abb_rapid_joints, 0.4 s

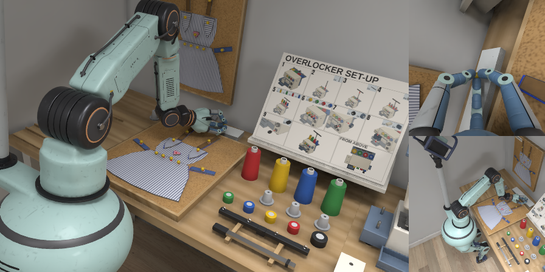R joints -7 51 110 -140 62 -9, 615 -64 26, 81 -47 -34, -30 16 -94, 6, tips 0 -11 146, 9 5 146, -9 5 146. Torso joints 262. Base. Camera -525 -574 668, 78 40 -49, 50 -86 9
MoveAbsJ [-6.7,50.6,110.0,-140.1,62.2,-8.7], vmax, fine, tool0;
g_MoveTo 5.5;
Set_thumb [0.0,-11.0,146.0];
Set_index [9.3,5.1,146.4];
Set_middle [-9.5,5.0,146.4];
Set_torso [261.9];
Set_base [0.0,0.0,0.0];

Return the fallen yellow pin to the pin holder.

MoveAbsJ [-6.7,50.9,109.8,-140.1,62.3,-8.6], vmax, fine, tool0;
g_MoveTo 0.0;
Set_thumb [0.0,-4.6,142.6];
Set_index [0.1,0.6,140.7];
Set_middle [-0.2,0.5,140.8];
Set_base [0.1,0.0,0.0];
